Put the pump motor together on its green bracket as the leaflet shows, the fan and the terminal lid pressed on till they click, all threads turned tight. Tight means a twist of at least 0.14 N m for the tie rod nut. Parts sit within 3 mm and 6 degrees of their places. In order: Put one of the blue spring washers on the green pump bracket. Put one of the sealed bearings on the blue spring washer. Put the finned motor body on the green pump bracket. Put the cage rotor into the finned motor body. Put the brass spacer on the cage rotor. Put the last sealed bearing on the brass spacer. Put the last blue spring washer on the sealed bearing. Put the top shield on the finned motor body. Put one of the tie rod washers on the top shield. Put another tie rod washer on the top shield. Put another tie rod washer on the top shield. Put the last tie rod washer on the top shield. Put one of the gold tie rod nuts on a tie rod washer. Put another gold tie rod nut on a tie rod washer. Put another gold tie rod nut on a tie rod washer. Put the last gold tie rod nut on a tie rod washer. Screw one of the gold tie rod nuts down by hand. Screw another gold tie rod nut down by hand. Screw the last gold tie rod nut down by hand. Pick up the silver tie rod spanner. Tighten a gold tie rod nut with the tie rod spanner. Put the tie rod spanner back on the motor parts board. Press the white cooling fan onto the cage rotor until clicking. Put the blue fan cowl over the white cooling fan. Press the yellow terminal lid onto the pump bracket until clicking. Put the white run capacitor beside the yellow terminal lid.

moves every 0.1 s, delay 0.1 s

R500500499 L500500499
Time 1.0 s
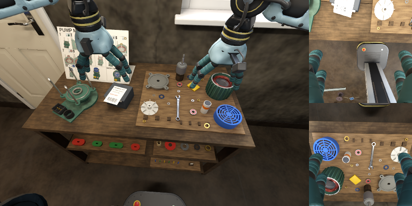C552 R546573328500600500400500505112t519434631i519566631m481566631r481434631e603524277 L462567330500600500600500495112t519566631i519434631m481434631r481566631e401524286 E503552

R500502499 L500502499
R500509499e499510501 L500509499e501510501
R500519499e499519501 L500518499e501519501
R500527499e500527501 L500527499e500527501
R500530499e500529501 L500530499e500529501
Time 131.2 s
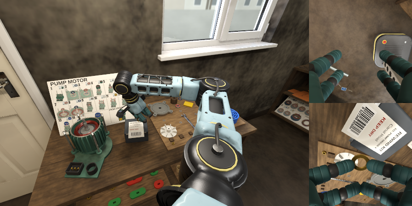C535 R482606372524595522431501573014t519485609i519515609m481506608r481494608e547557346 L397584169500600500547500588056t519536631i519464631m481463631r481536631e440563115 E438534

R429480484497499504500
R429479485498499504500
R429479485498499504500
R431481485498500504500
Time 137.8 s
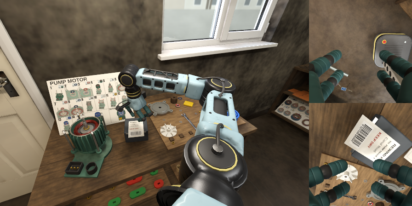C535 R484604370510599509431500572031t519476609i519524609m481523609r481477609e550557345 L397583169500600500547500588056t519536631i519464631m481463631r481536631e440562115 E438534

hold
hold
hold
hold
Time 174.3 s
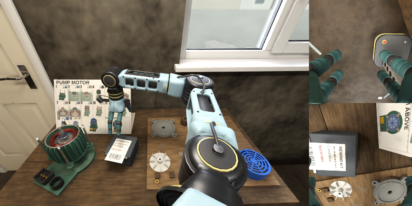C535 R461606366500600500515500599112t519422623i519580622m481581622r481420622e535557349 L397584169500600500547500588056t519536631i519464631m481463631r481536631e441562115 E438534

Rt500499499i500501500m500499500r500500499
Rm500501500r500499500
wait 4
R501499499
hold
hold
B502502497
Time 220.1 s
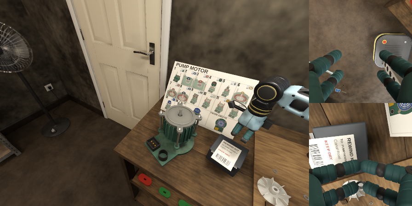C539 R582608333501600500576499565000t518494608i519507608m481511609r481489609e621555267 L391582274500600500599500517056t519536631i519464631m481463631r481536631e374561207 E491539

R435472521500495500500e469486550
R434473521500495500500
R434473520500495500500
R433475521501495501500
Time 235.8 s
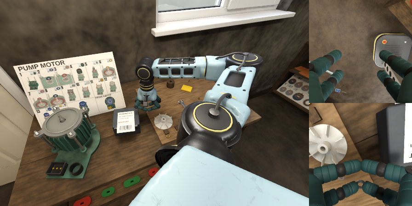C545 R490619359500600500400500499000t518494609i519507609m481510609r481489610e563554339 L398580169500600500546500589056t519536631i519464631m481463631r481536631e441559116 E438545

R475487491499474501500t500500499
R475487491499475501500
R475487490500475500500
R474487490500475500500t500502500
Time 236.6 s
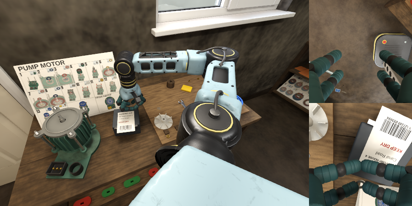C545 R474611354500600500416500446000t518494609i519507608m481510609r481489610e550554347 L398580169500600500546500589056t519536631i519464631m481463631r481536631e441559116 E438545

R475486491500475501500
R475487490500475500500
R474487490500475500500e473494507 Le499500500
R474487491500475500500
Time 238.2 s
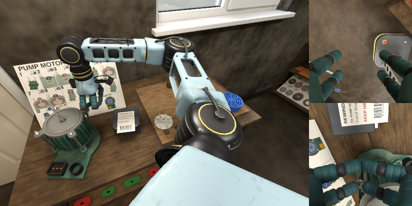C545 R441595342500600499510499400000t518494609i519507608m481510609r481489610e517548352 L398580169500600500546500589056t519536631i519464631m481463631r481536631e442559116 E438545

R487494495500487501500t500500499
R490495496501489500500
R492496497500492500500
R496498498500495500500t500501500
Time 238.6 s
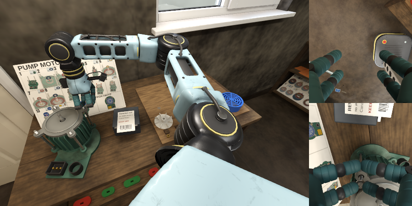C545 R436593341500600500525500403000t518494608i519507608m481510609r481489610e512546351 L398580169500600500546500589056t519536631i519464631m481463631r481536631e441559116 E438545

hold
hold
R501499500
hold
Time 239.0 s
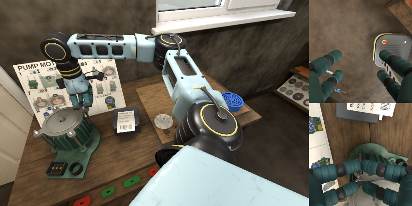C545 R435592340500600500530499404000t518494609i519507608m481510609r481489610e510546351 L398579169500600500546500589056t519536631i519464631m481463631r481536631e441559116 E438545

hold
hold
hold
R502500500
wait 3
R501503500
R501506500501499501500
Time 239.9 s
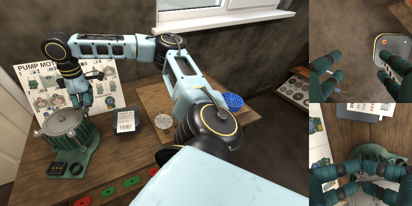C545 R435592340500600500530500404000t518494609i519507608m481510609r481489610e511546351 L398580169500600500546500589056t519536631i519464631m481463631r481536631e441559116 E438545

R501508500
R501509500
R501509500
R501509500
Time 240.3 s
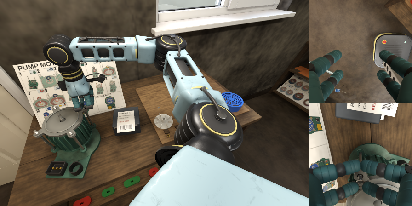C545 R435595340500600500530500405000t518494609i519507608m481510609r481489610e511547351 L398580169500600500546500589056t519536631i519464631m481463631r481536631e441559116 E438545

R501509500
R501508500
R501506500
hold
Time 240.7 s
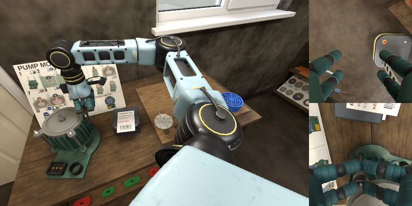C545 R435598341499600500530501405000t518494609i519507608m481510609r481489610e511548351 L398580169500600500546500589056t519536631i519464631m481463631r481536631e441559116 E438545

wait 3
Ri500499499m500497498r500503498
Rt500496500i500503500m500501499r500500499
Rt500492500i500507500m500505499r500496499
Rt500491501i500508501m500506500r500495500
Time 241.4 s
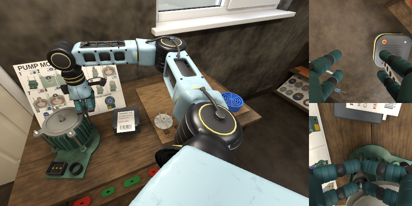C545 R435598341499600500530501405000t518494609i519507608m481510609r481489610e511548351 L398580169500600500546500589056t519536631i519464631m481463631r481536631e441559116 E438545

Rt500494500r500495500
Rt500497500
Rr500499500
hold
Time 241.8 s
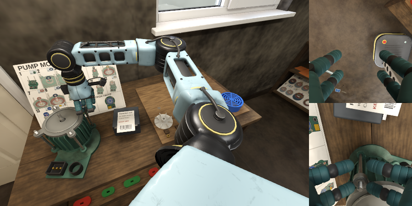C545 R435598341499600500530501405016t518484609i519516609m481516609r481484609e511548351 L398580169500600500546500589056t519536631i519464631m481463631r481536631e441559116 E438545

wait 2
R506494502500501500500t500501500m500499500
R512490505
R526495511500503500500
R539504518500504500500
R550514524500505500500
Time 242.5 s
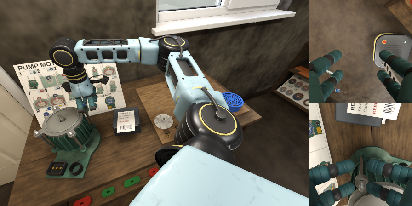C545 R437597341499600501530501404015t518485609i519516609m481515609r481484609e515548352 L398580169500600500546500589056t519536631i519464631m481463631r481536631e442559116 E438545

R557520527500505499500
R560523528499505499500
R561525528499506499500
R561525528500506499500
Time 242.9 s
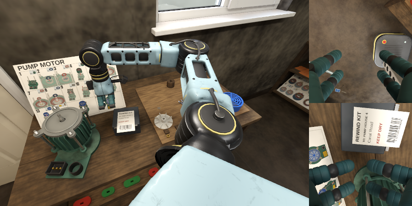C545 R452601349499600501525501403015t518485609i519516609m481515609r481484609e531551352 L398579169500600500546500589056t519536631i519464631m481463631r481536631e441559116 E438545

R561525528500506499500
R561525528500506499500
R561526528500506500500
R561525528500506500500
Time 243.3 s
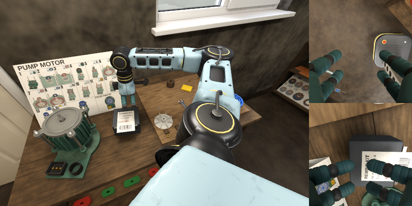C545 R471609358499600500518500402015t518485609i519516609m481515609r481484609e549554347 L398579169500600500546500589056t519536631i519464631m481463631r481536631e441559116 E438545

R561525528500506499500
R561525528500506499500
R561525528500506499500
R558524526501506500500e527502478 Le501500500
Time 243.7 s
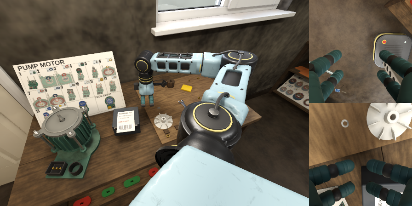C545 R492618369499600499511499401015t518485609i519516609m481515609r481484609e563554340 L398579169500600500546500589056t519536631i519464631m481463631r481536631e441558116 E438545

R551520523501505500500
R536514516
hold
hold
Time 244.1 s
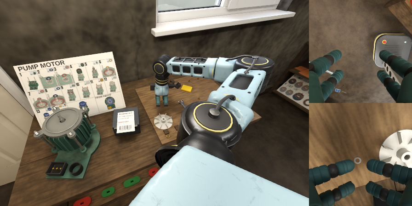C545 R509626376499600499506499400015t518485609i519516609m481515609r481484609e570555334 L398580169500600500546500589056t519536631i519464631m481463631r481536631e441559116 E438545

hold
hold
hold
R500510499
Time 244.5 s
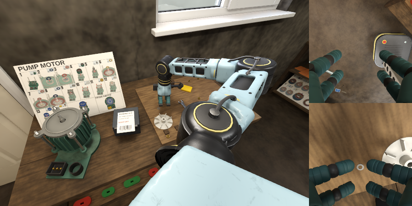C545 R511627377500600500505500400015t518485609i519516609m481515609r481484609e571555333 L398580169500600500546500589056t519536631i519464631m481463631r481536631e441559116 E438545

R499521500500501499500
R499531500
R499533500
R500528500
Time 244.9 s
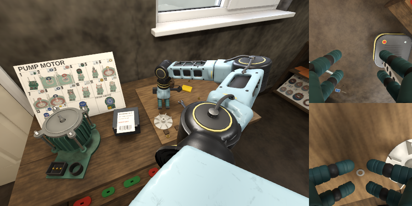C545 R510632378500600500504499400015t518485609i519516609m481515609r481484609e569555335 L398580169500600500546500589056t519536631i519464631m481463631r481536631e441559116 E438545

R500520499
hold
hold
hold
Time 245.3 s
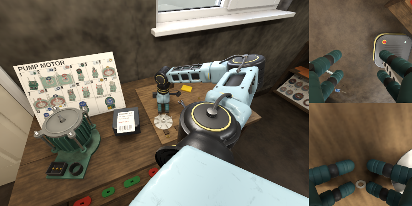C545 R510640378501600500504500400015t518485609i519516609m481515609r481484609e567555336 L398580169500600500546500589056t519536631i519464631m481463631r481536631e441559116 E438545

Rm500501500
Rt500499500
hold
Rt500505500i500495500m500496500r500505500
Rt500505500
Rt500505500i500495500m500495500
Rt500505500i500495500m500496500r500504500
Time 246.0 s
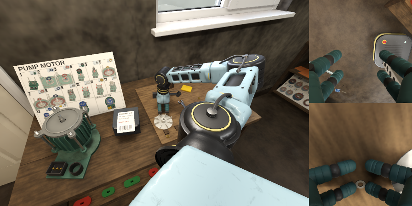C545 R510640378500600500504500400008t518488609i519512609m481513609r481487609e567555337 L398580169500600500546500589056t519536631i519464631m481463631r481536631e441559116 E438545

Ri500495501m500496501r500504501
Rt500504501i500495501m500500501r500500501
Rt500499500i500500499m500499500r500501500
Rt500501499i500499498m500497498r500503498
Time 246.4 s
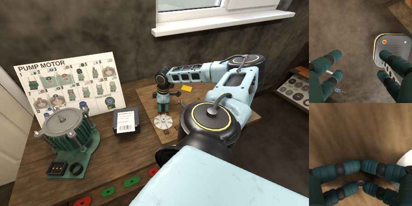C545 R510640378500600500504500400000t518493609i519507610m481511609r481489609e567555337 L398580169500600500546500589056t519536631i519464631m481463631r481536631e441559116 E438545

Ri500498497
Rt500501499i500498498m500497498r500503498
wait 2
E508498
E531493
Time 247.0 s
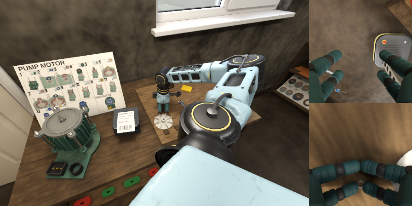C545 R510640378500600500504500400000t518493608i519507608m481511609r481489609e567555336 L398580170500600500546500589056t519536631i519464631m481463631r481536631e441559116 E438545

E564485
E596478
E618473
E624472
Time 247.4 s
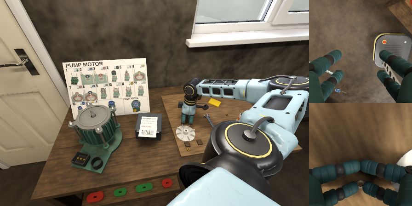C542 R542641371500600500482500402000t518493608i519507608m481511609r481489609e589556319 L387581192500600500564500577056t519536631i519464631m481463631r481536631e418560131 E450542

E613474
E586480
hold
hold
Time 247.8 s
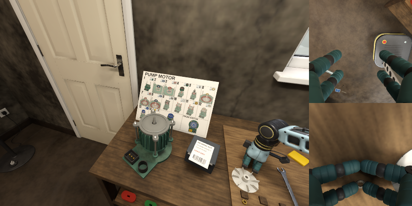C535 R605643333500600500438500422000t518493608i519507608m481511609r481489609e621559265 L384584249500600500593500537056t519536631i519464631m481463631r481536631e382563180 E478535

hold
hold
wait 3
R500497500i500499500m500498499
R499494500500501500500
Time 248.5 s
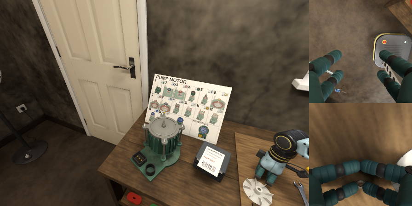C534 R613644325500600500432500427000t518493608i519507608m481511609r481489609e623559255 L386584258500600500595500530056t519536631i519464631m481463631r481536631e378563190 E483534

R497490501500503500500
R495487502500505500500r500502499
R492487504500508500500
R489486505500511500500
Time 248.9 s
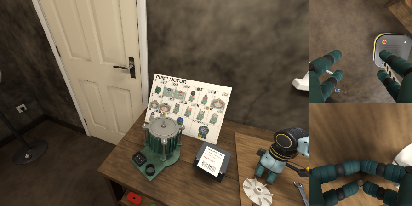C534 R612642325500600500430500429000t518493608i519507608m481511609r481489609e623559255 L386584258500600500595500530056t519536631i519464631m481463631r481536631e378563190 E483534

R486486507500513500500i500499499m500497498r500503499
R483484508500516500500
R480483509500518500500
R478481511500521500500
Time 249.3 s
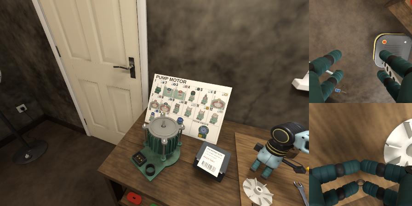C534 R608637327500600500421500438000t518493608i519507608m481511609r481490609e623559256 L386584258500600500595500530056t519536631i519464631m481463631r481536631e378563190 E483534

R476480512500523500500
R475479513500524500500
R474480513500525500500
R473480513500525500500
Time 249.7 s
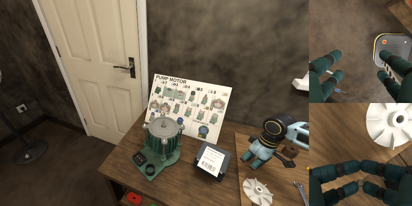C534 R600631331500600500409500459000t518493608i519507608m481510609r481490609e623559260 L386584258500600500595500530056t519536631i519464631m481463631r481536631e378563190 E483534

R473482513500525501500
R473483513500525501500
R473484513500526501500
R474485513500526500500
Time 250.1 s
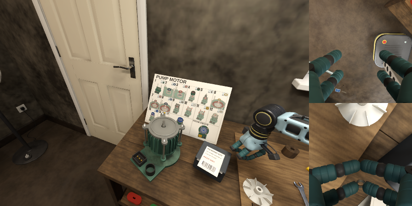C534 R592625335500600499401500486000t518493608i519507608m481510609r481490609e621558266 L386584258500600500595500530056t519536631i519464631m481463631r481536631e378563190 E483534

R474486513500526500500
R474486513500525500500
R473486512500525500500
R473486513501525500500
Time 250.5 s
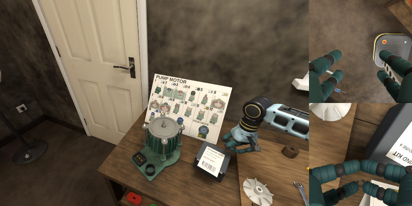C534 R584621340500600499401500515000t518493608i519507608m481510609r481490609e619558273 L386584258500600500595500530056t519536631i519464631m481463631r481536631e378563189 E483534

R473487513501526500500
R473487513500526501500
R473487513500526501500
R474487513500525500500e488494522 Le499500500
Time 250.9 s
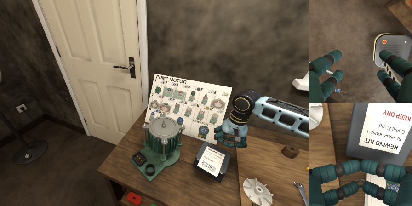C534 R575617344500600500409500542000t518493608i519507608m481510609r481490609e616558280 L386584258500600500595500530056t519536631i519464631m481463631r481536631e378563189 E483534

R474487513500525500500
R474486513501525500500
R474486513501526500500
R474487512501526500500
